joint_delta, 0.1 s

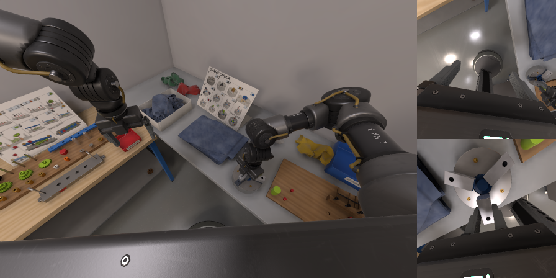R joints 81 27 -113 122 -72 -21 64, 374 -192 128, 0 -1 -100, -87 -50 0, 26. L joints 129 32 -127 128 -60 18 -167, 431 239 369, 0 0 -100, 22 -97 0, 110. Torso joints 923. Base. Camera 124 -3 760, 60 -3 -80, -6 -100 0

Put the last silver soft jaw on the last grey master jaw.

R486495499491508488488474 B500500500
